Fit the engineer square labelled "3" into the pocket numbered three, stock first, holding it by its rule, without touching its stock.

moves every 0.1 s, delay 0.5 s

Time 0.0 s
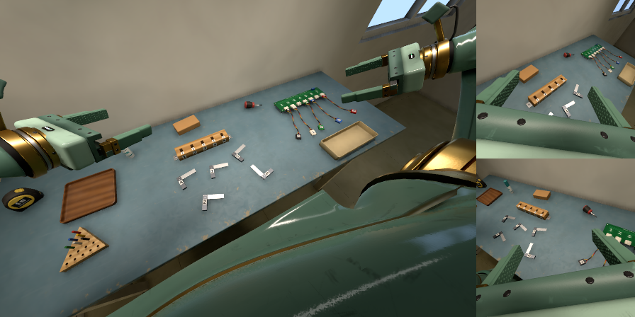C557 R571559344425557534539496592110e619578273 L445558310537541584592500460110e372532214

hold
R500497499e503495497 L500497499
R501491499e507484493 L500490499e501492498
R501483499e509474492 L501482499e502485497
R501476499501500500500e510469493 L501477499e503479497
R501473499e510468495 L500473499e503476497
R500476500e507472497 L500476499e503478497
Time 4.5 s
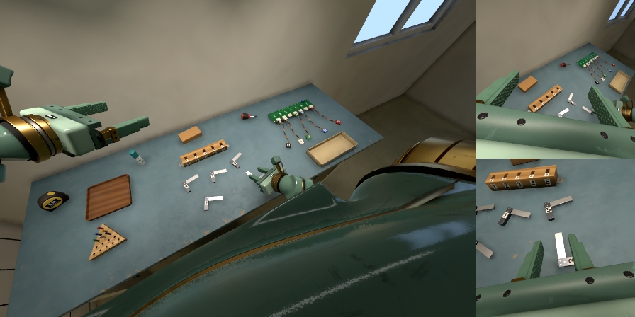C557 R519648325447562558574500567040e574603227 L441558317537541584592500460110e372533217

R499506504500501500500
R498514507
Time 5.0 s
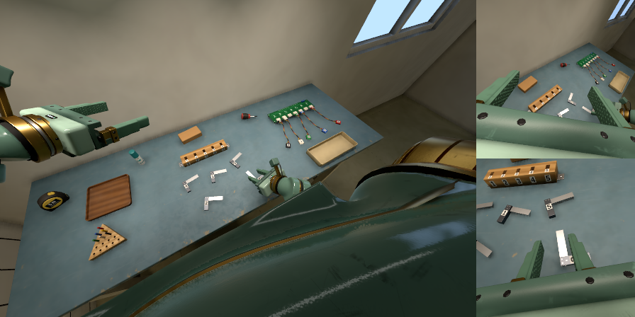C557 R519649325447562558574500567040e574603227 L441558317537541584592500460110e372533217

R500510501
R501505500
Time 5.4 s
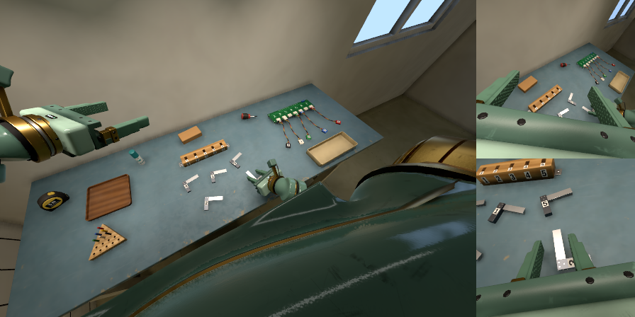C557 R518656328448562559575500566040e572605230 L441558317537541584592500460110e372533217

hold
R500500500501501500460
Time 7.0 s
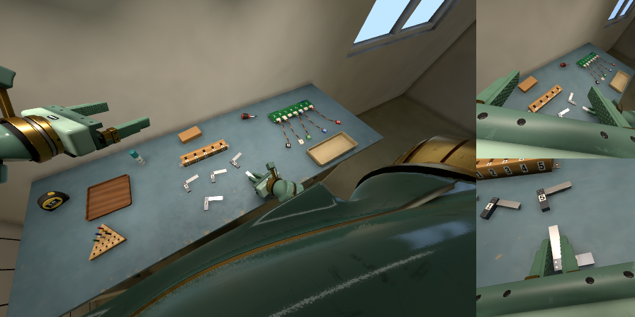C557 R518657328447562559574500567015e573605231 L442561317537541583591503458110e372535219

R491480503496485506500 L517535504506510512500
R490481503495484506500 L516533504506510511500
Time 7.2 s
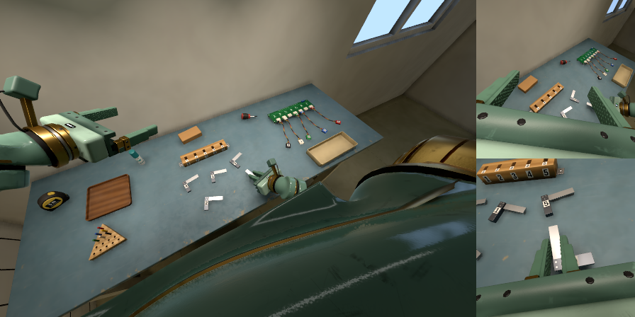C557 R518654329444561556572502570015e576605233 L444565318538541583589508455110e373537220

R488482503495484506500 L516530503506510511500
R487483503494485505500 L515528503507509511500
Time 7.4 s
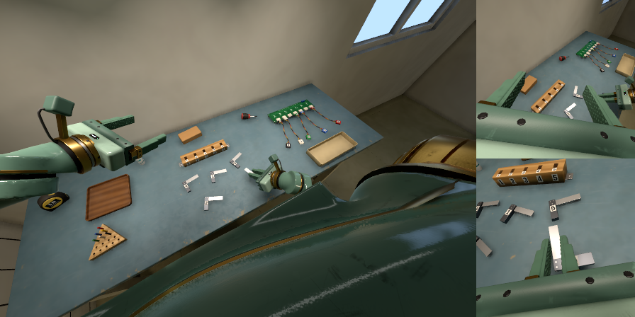C557 R516650329434559546562508578015e587604242 L449576319541541581583519448068e374545225

R486482503494485504500 L514526504507510511500
R484482504494485504500e496498538 L513524504507510511500
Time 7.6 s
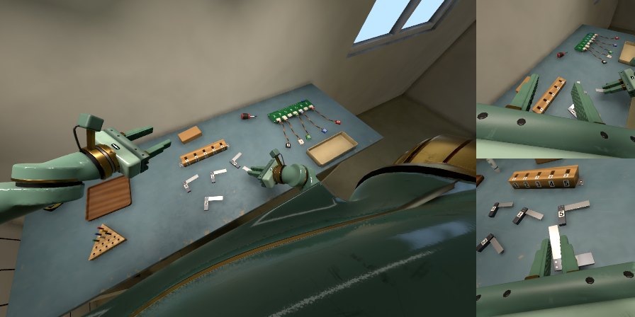C557 R515645329426557536552514584015e593602250 L453584320544541580576529443040e376549228

R483483505493485504500e492499538 L513522505507510511500
R482483504493485503500e489497540 L512520505507510511500
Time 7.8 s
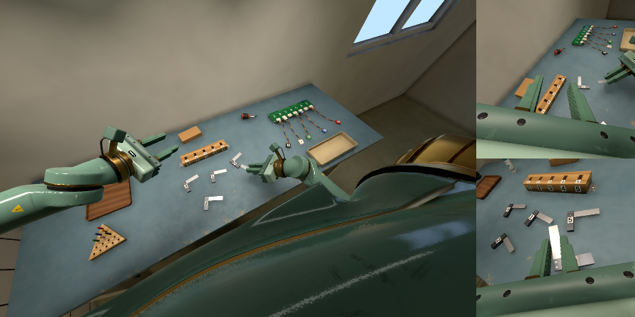C557 R513642330421555528544518588015e595602254 L456589321546541579571537440040e377551230

R482483504493485502500 L512518505507509510500
R480483504493485502500 L511516504507509510500
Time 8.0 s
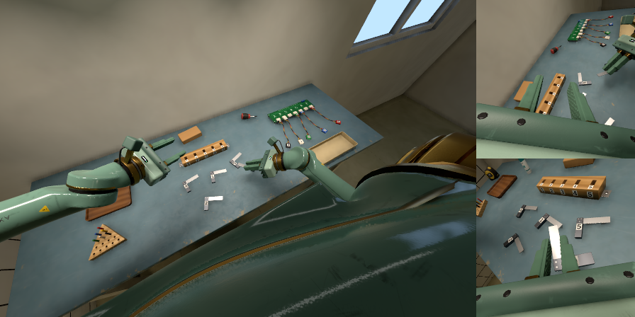C557 R510639330417553516532523592015e596601262 L459596321548541578563546437040e379555232

R479484505493485501500 L510514504508510510500
R477484505493485500500 L510512506508510510500e508500513
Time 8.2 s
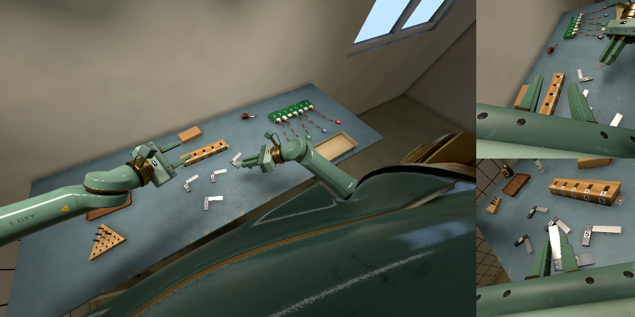C557 R506635331414551504521528594015e596600271 L462601323550541576553554435040e381558235

R477485505493485500500 L509511506508510510500e508497515
R479486505494487500500 L508508505507509509500
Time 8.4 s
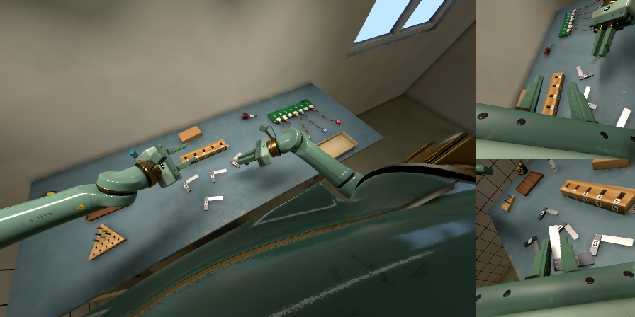C557 R502631332413549491509534594015e594599279 L465606324553541574543562435040e384559238

R481487504495489499500 L507505504506507508500
R485490502496491499500 L504503503505505506500
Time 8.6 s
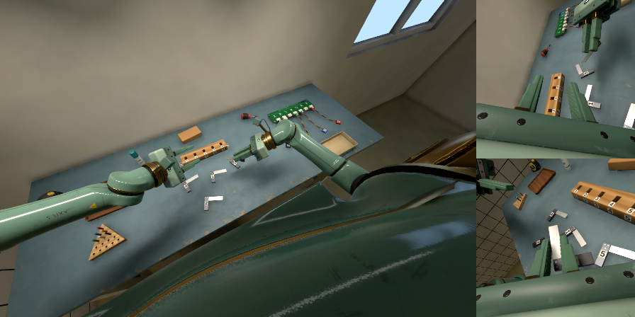C557 R498628332414547478498539592015e590598288 L468610325555541573534569436040e386561240

R489494501497494499500 L503502501503504504500
R494497501
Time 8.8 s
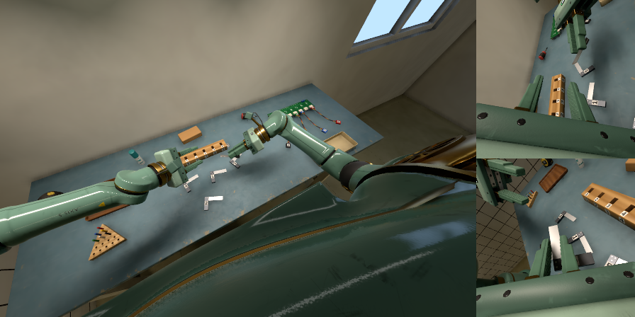C557 R491623334419544462484546587015e581595302 L471613327558541571520577439040e389561245

hold
R501499499
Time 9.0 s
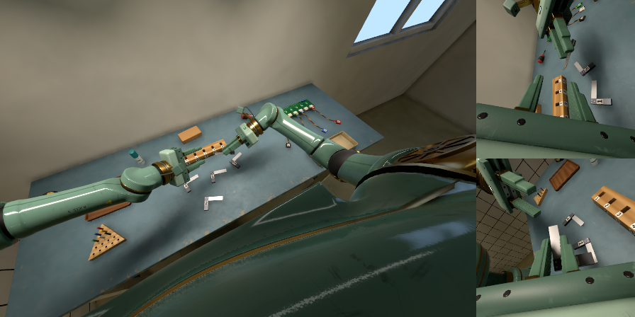C557 R487620335423542452476550583015e574592308 L472615328560541569511581442040e390561247

L500499500
hold
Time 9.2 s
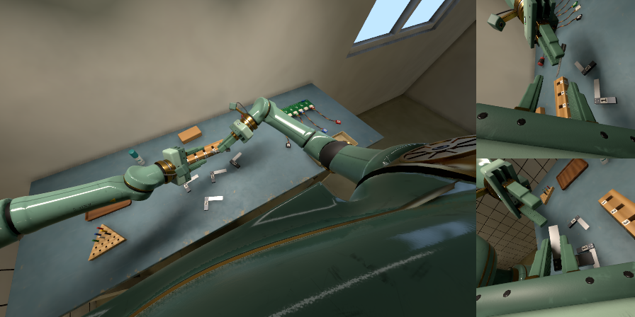C557 R485619335426542447472552581015e572591310 L473615328560541569507583445040e390561247

hold
L505501504501500501500
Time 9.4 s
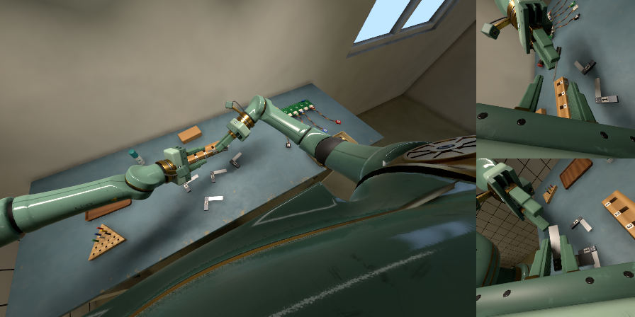C557 R483618336427541445470553579015e570590311 L473615329561541568504584445040e391561248

L509503508
L511506511501500500500
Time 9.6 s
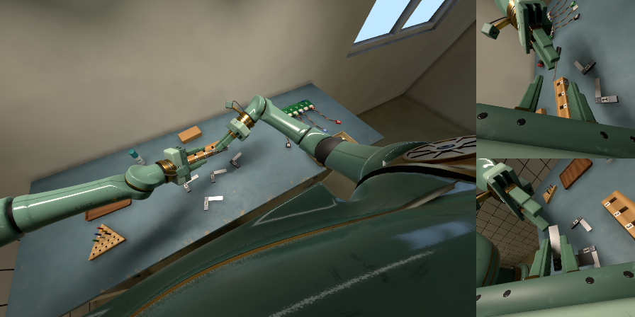C557 R483618336427541445470553579015e570591311 L473615329561541568504584445040e391561248

L511506511
L508505508
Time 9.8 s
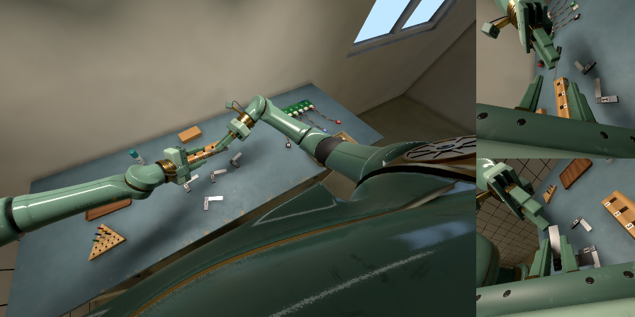C557 R483618336427541445470553579015e570591311 L473615329561541568504584445040e391561248

L505502506
L502501503
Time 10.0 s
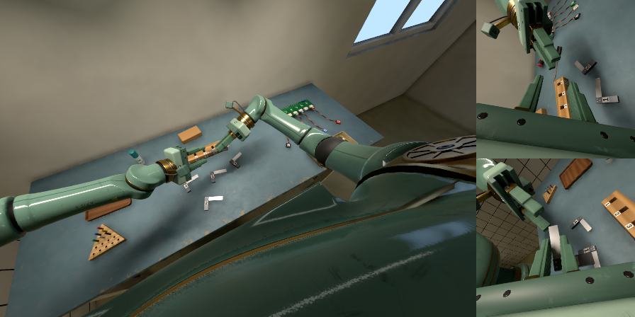C557 R483618336427541445470553579015e570591311 L474616330560541568504584446040e392561249

hold
hold
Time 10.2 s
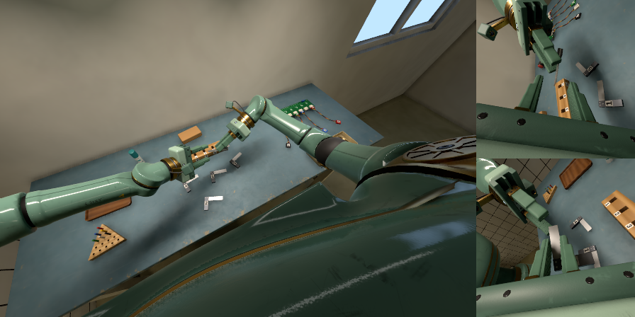C557 R483618336427541445470553579015e570591311 L476617332561541568504584446040e394563251

hold
hold
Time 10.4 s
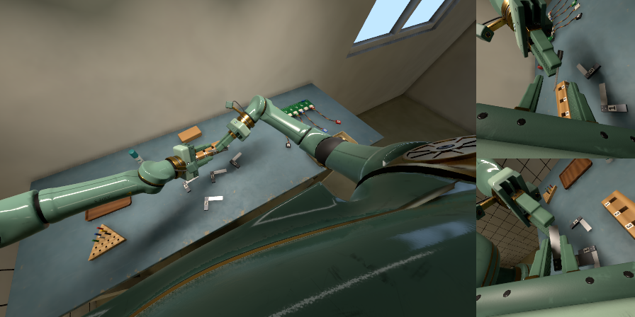C557 R483618336427541445470553579015e570591311 L478618334561541568504584446040e396564252

L500500499501500501460
hold
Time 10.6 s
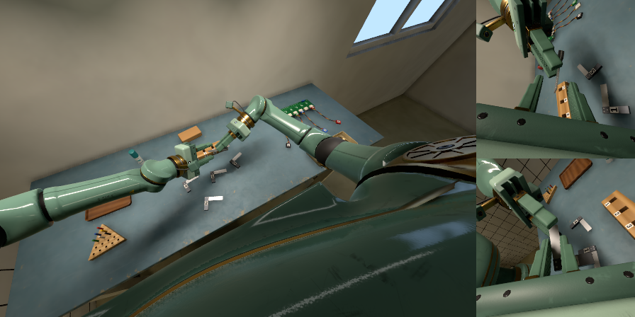C557 R483618336427541445470553579015e570591311 L479618335561541568504584446040e397565253

L500499499500500500500
hold
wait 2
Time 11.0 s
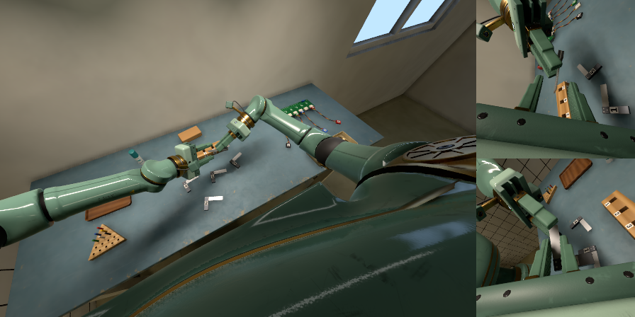C557 R483618336427541445470553579015e570591311 L479618335560541569504585447035e397565253

hold
hold
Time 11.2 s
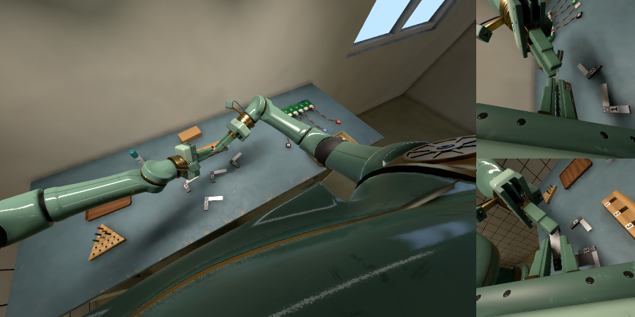C557 R483618336427541445470553579015e570591311 L479619335560541569503585447002e397565253

hold
L501499499
hold
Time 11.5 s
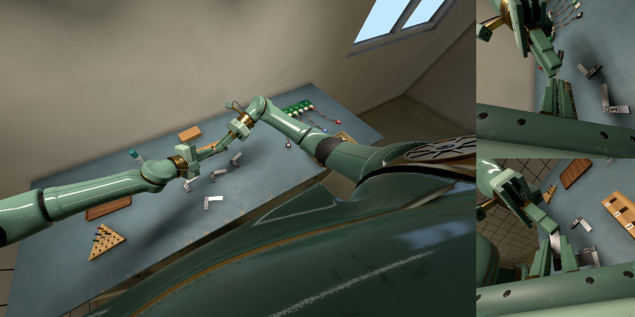C557 R483618336427541445470553579015e570591311 L479618335560541569504585447001e397564253

hold
R500500500500500500540
R500500500500500500540
R500499500500500500540
R500499499500500500525
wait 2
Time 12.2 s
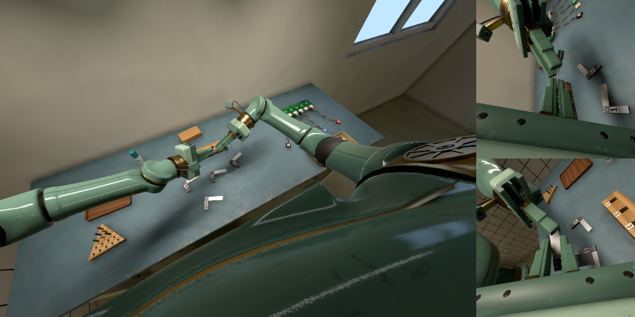C557 R483618336427541445470553579015e570591311 L479618335560541569504585447001e397564253

R500500500
hold
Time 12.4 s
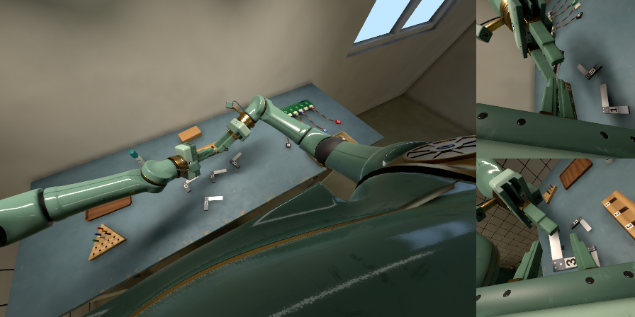C557 R483618336427541445470553579055e570591311 L479618335560541569503585447001e397564253

R502496502
R507491507
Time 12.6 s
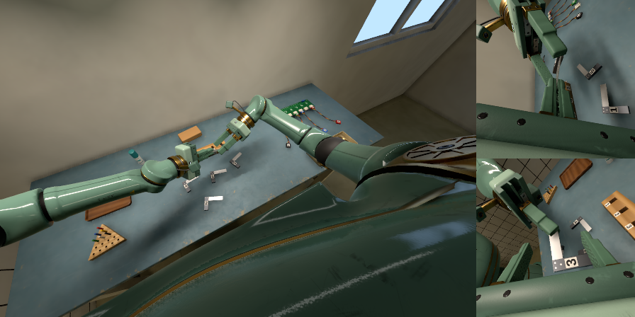C557 R483618336427541445470553579080e570591311 L479618335560541569503585447001e397564253

R512487514
R517483519501501500500
R519483520504502501500 L499500500499498499500
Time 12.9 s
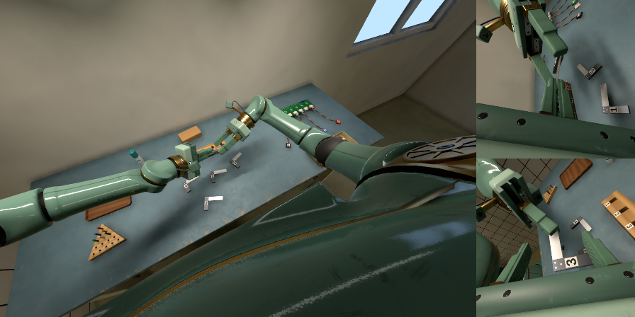C557 R483618336427541445470553579080e570591311 L479618335560541569503585447001e397564253

R518485519509505503500 L498500500498495498500
R516489516512507504500 L497501500497493497500
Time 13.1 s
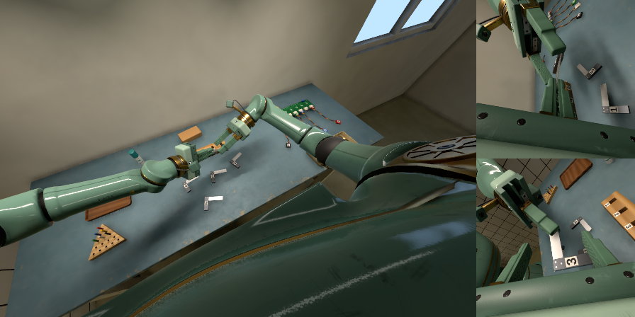C557 R484617337427541445470553579080e570590312 L479618335560541569503585447001e397564253

R517491515514507503500e519502490 L495502501495490496500
R517493516514507502500 L494502502494487494500
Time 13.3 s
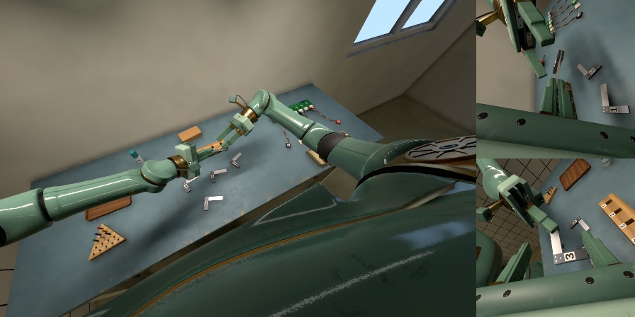C557 R487614340427541445470553580080e571588313 L479618335560541569503585447001e397564253

R518494516513507502500 L494502503494486493500
R518496516513507501500 L494503503494486493500
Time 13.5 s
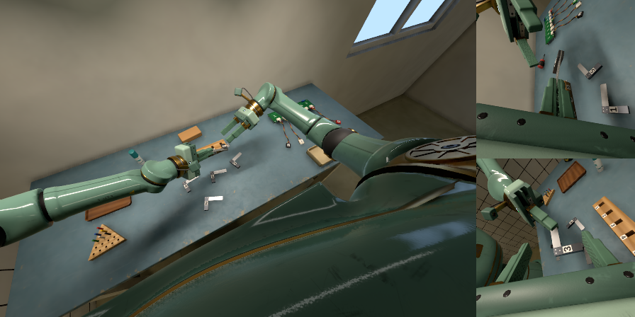C557 R492610346424543451473546584080e577585314 L479619335558541570507584446001e397564253

R518498516514507500500 L494503503495486493500
R518499515513506500500 L494504502495485493500
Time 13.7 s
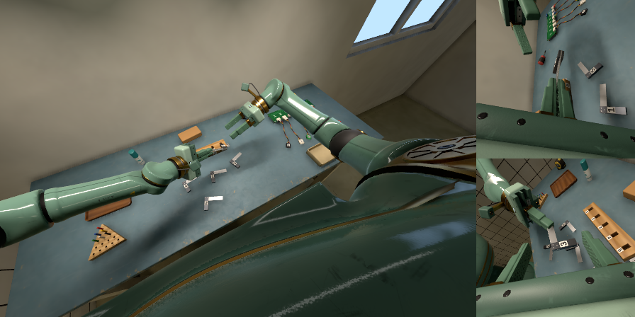C557 R495608349421545458475539589080e579585314 L478619335556542572511582444001e397565253

R516500512512505499500 L495504502495485493500
R514502510510505499500 L495504503495485493500
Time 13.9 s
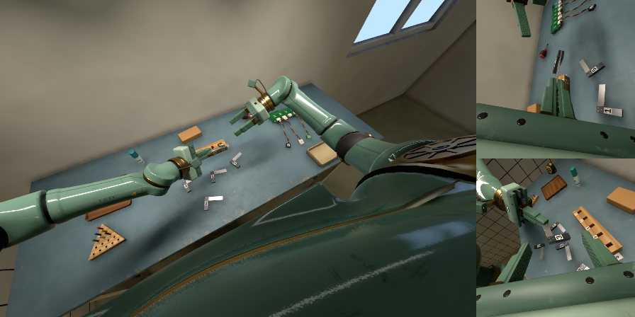C557 R499607352419548467480529594080e583586311 L476620336550543575521578442001e397565253

R510502507506503499500 L495504503496485492500
R506501504504502499500 L496504503496485492500
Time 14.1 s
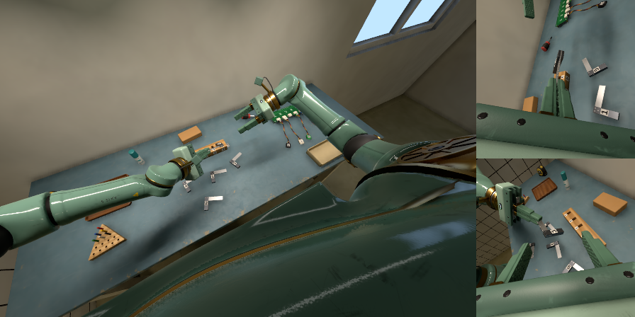C557 R503606356417551477485519597080e587585309 L475620337544544578532574441001e398567252

R502500501 L496504503496485492500
L497504502497485492500
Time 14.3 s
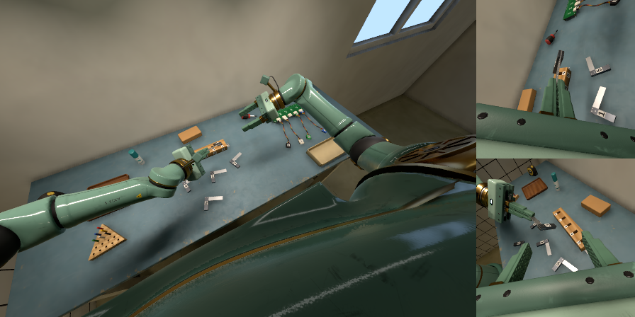C557 R507606359416553486489509599080e591585307 L474621337537545581542570442001e399570252

L497505502497485492500
L497505503497485492500
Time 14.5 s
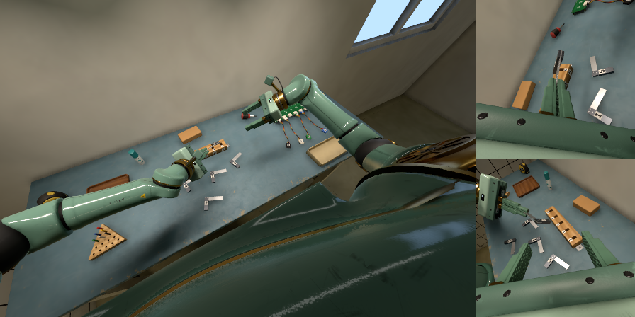C557 R510607362416555493493502600080e594585305 L472623338528546584556563446001e401574250

L497505503498485492500
L498505503498485492500
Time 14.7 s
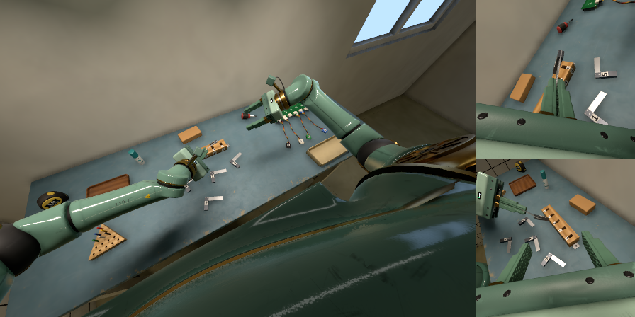C557 R510607362417555495494500600080e595585304 L471624339521548585565558451001e404577250

L498505503498485492500
L499505503499485492500
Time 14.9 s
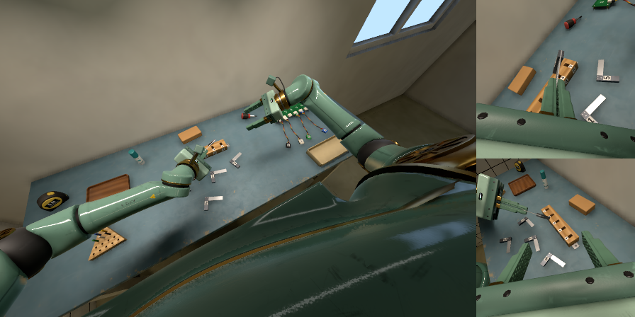C557 R510607362417555495494500600080e595585304 L471624340516548586572554456001e405579249

L498505503500485492500
L498505503500485492500
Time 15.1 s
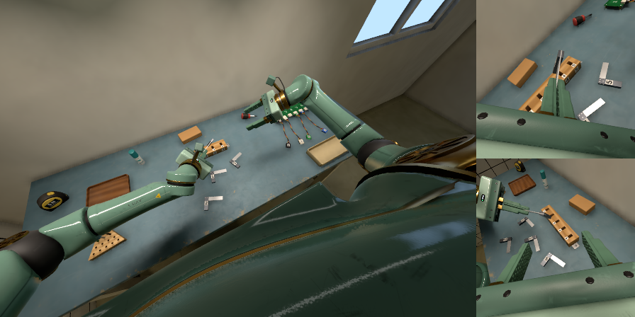C557 R510607362417555495494500600080e595585304 L470626341509550586580548464001e408583249

L499506503500485492500
L500506503500485492500
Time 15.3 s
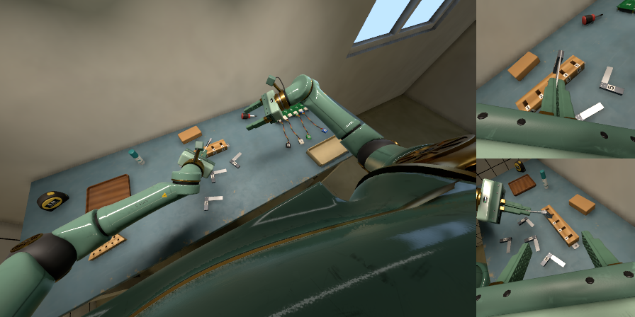C557 R510607362417555495494500600080e595585304 L470627341503551586587542473001e412586248

L500506503500485492500
L500506503500485492500
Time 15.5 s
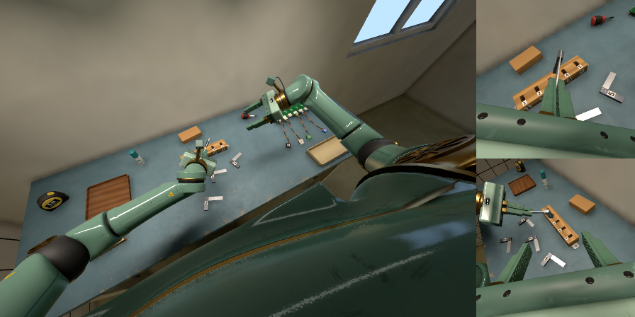C557 R510607362417555495494500600080e595585304 L469628342496552585592536483001e416589247

L500506503501485492500
L500506503502485492500
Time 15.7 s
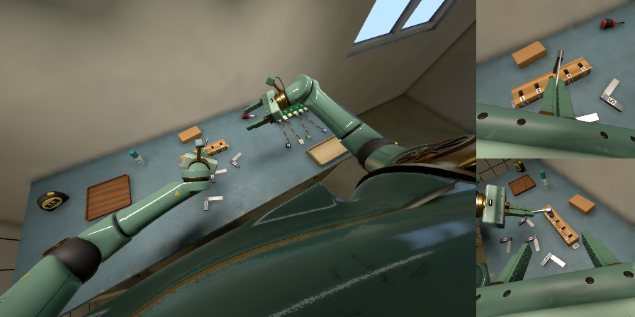C557 R510607362417555495494500600080e595585304 L469630343490553584595529494001e420592247

L500506503502485492500
L501506502501485493500
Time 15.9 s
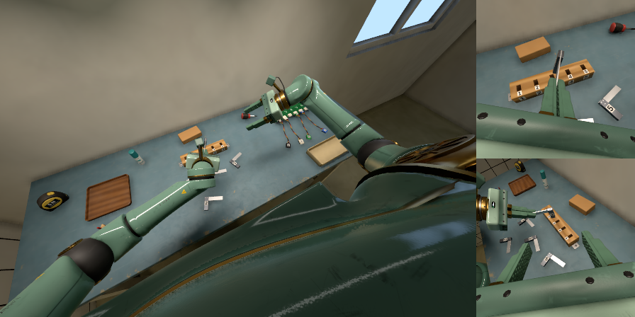C557 R510607362417555495494500600080e595585304 L469631344483554583597523505001e426594247

L501506501501487494500
L500506501502490495500
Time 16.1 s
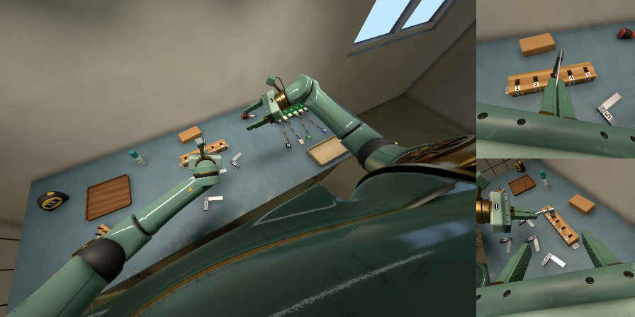C557 R510607362417555495494500600080e595585304 L469633345477555580597517516001e431596247

L499506502502494497500
L500505501501497499500
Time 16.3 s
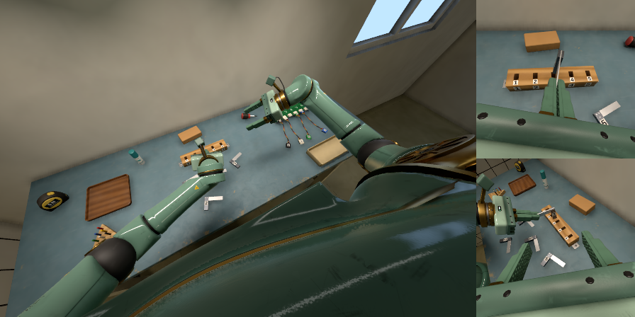C557 R510607362417555495494500600080e595585304 L469634346470556577595508531001e439598247

hold
L500500499500500500500
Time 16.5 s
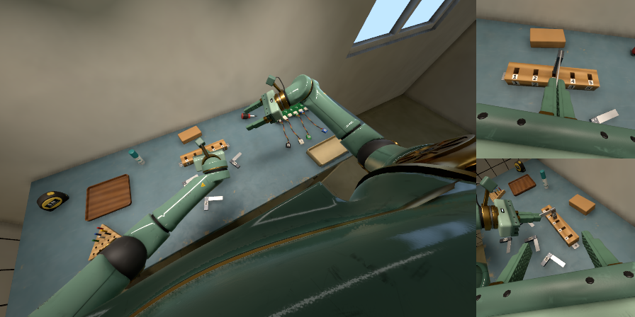C557 R510607362417555495494500600080e595585304 L469636347466557575592505538001e441598248

hold
hold
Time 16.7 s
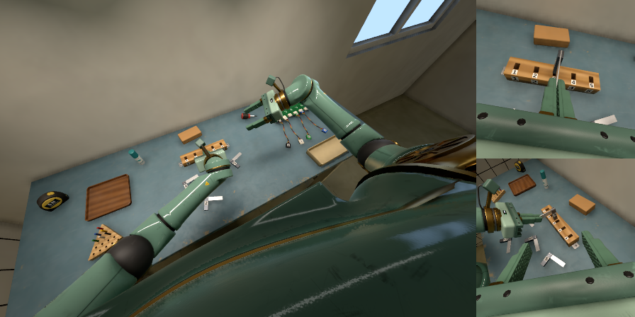C557 R510607362417555495494500600080e595585304 L469637347463557573589501545001e445598248

hold
hold
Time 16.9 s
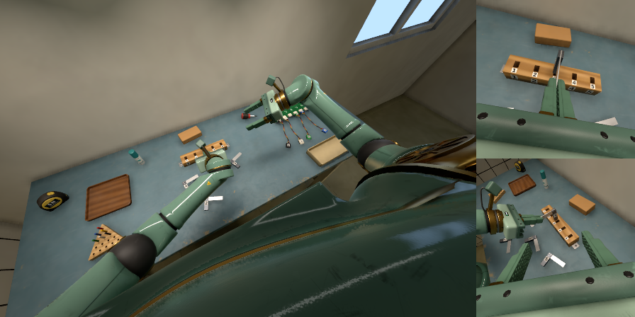C557 R510607362417555495494500600080e595585304 L469638347462557573589500546001e447597249

L501500501
L501502502501500500500
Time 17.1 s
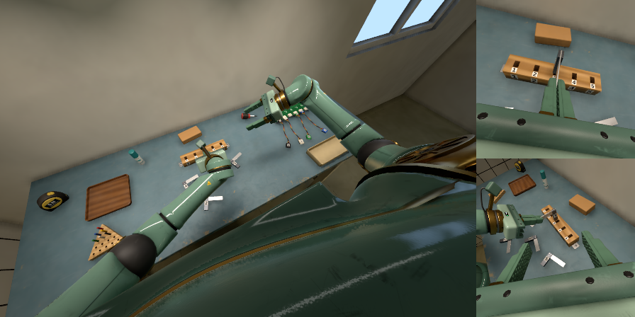C557 R510607362417555495494500600080e595585304 L469638347462557573589500546001e446597249

L501503502
L500504502501500499500
L500504501
L500504500
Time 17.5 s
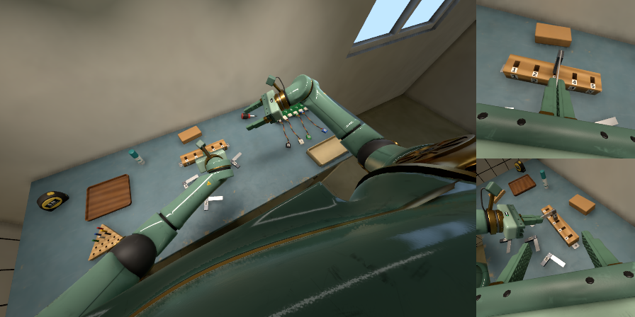C557 R510607362417555495494500600080e595585304 L469638347462558573589500546001e446597249

L500504499
L500504499
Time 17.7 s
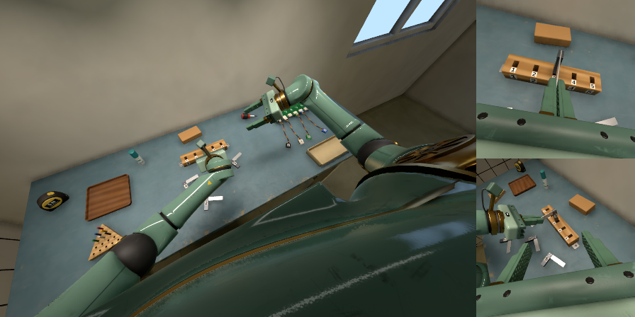C557 R510607362417555495494500600080e595585304 L469639348462557573589500546001e447597249

L500505499
L501505500
